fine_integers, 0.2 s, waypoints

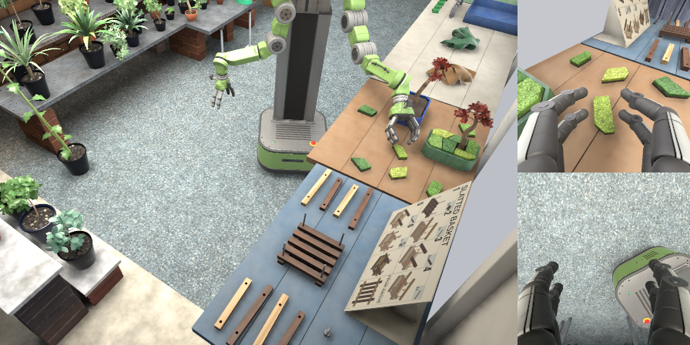R 120 -439 543, 0 0 -100, -86 51 0, 126, tips 18 -74 147, 18 74 147, -18 74 147, -18 -74 147. L 787 364 882, 86 3 -50, 4 -100 0, 47, tips 18 32 147, 18 -31 147, -18 -32 147, -18 32 147. Base. Camera 1898 -179 1854, -68 -1 -73, -5 100 2
11995,-43889,54320,-15615,27261,-42,12610,1842,-7386,14666,1842,7368,14672,-1842,7368,14672,-1842,-7367,14672,78718,36353,88187,-27077,-514,-15601,4680,1827,3153,14652,1842,-3127,14682,-1842,-3153,14672,-1842,3167,14689,0,0,0

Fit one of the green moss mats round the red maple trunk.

12008,-43881,54326,-15623,27274,-51,12610,1842,-7381,14669,1842,7362,14674,-1842,7362,14675,-1842,-7362,14674,79217,36322,86153,-27056,-621,-15542,4677,1827,3112,14649,1842,-3099,14676,-1842,-3151,14600,-1842,3145,14638,5,12,1
